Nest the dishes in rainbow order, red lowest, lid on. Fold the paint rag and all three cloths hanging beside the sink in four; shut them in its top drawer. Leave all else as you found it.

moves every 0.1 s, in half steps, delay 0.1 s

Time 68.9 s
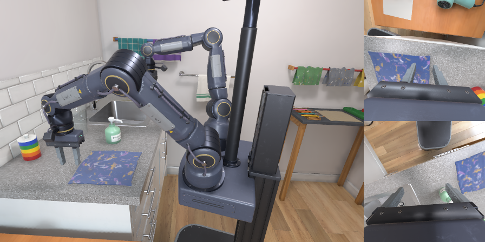C523 R459576511500600500471500404110e537503515 L401612408500600500400500502044e465522376

L489498555500508500500 B496504523
L488498557500508500500 B496504523
L489500553500508500500 B496503522
L490498551502508501500 B496503521
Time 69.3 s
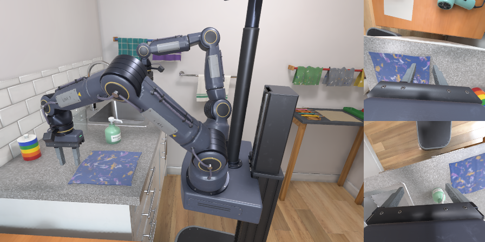C523 R456576502500600500477500403110e533503512 L401612407500600500400500501044e466525374

L490498551502508501500 B496504521
L490498549500508500500 B496504520
L489500545499508502500 B497503519
L491498547499508502500 B497503519
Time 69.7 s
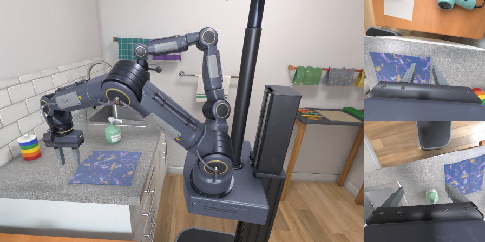C523 R453576494500600500483500401110e530503509 L401612407500600501400500501044e467528373

L491498545500506500500 B497503518
L493498540500506500500 B497503517
L493498538500506500500 B497503516
L492498537500506500500 B497503515
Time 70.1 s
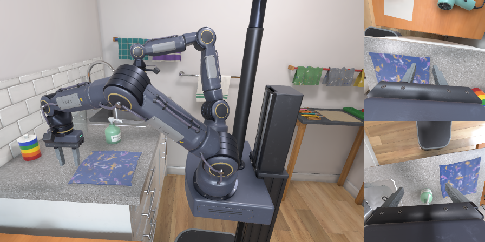C523 R451576488500600500489500401110e527503506 L401612406500600500400500501044e468530372

L492500537500506500500 B497502514
L493500533499506502500 B498502514
L495498532499506502500 B498502513
L494498529502504501500 B498502512
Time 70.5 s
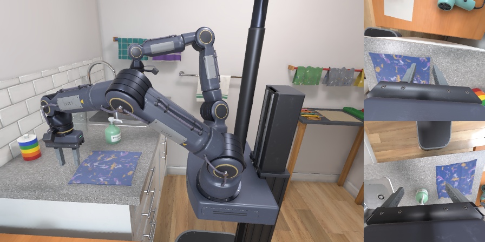C523 R450576483500600500493500400110e525503504 L401612406500600500400500501044e468533372

L497500526502504501500 B498502511
L497498524500504500500 B498502510
L496498520 B499501509
L497498518500502500500 B499501508
